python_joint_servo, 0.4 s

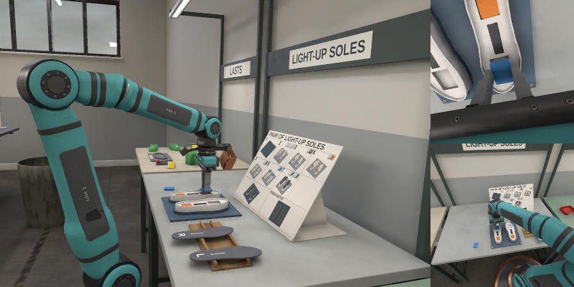R joints -4 -20 128 0 71 27, 438 29 58, 0 0 -100, 39 92 0, 31. Camera -291 -914 398, 62 77 -15, 78 -63 2
arm.servo_j([-0.076, -0.344, 2.240, 0.001, 1.241, 0.475])
arm.gripper.move(0.031)

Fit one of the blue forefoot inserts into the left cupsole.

arm.servo_j([-0.076, -0.337, 2.261, 0.001, 1.213, 0.475])
arm.gripper.move(0.025)
